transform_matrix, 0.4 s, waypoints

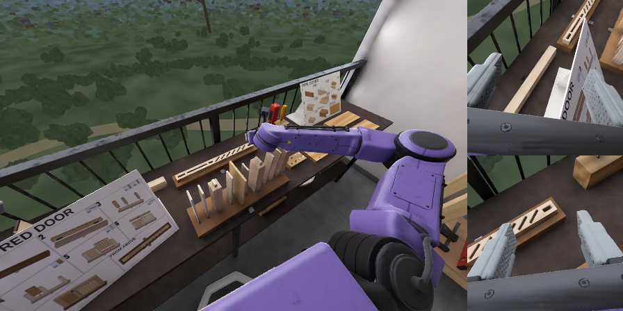R 572 -334 1039, 74 -27 -62, -29 -95 8, 71. L 490 396 1179, 52 -70 -49, -84 -53 -15, 94. Base. Camera 123 -32 1483, 62 -27 -73, -40 -92 0
right matrix: 0.608 -0.289 0.739 0.572 -0.120 -0.954 -0.274 -0.334 0.785 0.078 -0.615 1.039; gripper: 0.071
left matrix: 0.158 -0.837 0.524 0.490 -0.488 -0.528 -0.696 0.396 0.859 -0.145 -0.492 1.179; gripper: 0.094
base: 0.000 0.000 0.000

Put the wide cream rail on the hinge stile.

right matrix: 0.623 0.210 0.754 0.556 0.196 -0.974 0.110 -0.322 0.758 0.079 -0.648 1.047
left matrix: 0.159 -0.837 0.524 0.490 -0.488 -0.528 -0.695 0.396 0.858 -0.146 -0.492 1.179
